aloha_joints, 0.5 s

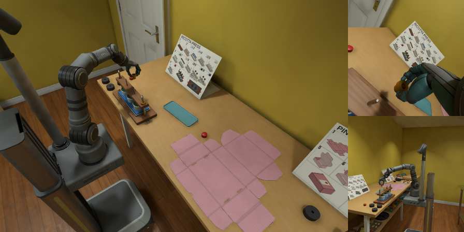R joints -45 9 -4 96 -31 51 58, 452 263 1080, 0 0 -100, 100 -3 0, 23, tips 12 22 104, 21 57 105, 5 57 105. Torso joints 539. Base. Camera 42 -739 1780, 41 58 -71, 82 -58 0
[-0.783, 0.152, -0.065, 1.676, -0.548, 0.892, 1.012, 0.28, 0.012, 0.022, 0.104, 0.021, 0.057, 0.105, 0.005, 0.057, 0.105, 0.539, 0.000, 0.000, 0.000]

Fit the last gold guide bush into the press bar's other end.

[-0.953, 0.383, 0.033, 1.290, -0.594, 1.144, 1.141, 0.10, 0.013, 0.031, 0.102, 0.020, 0.052, 0.104, 0.005, 0.053, 0.103, 0.539, 0.000, 0.000, 0.000]
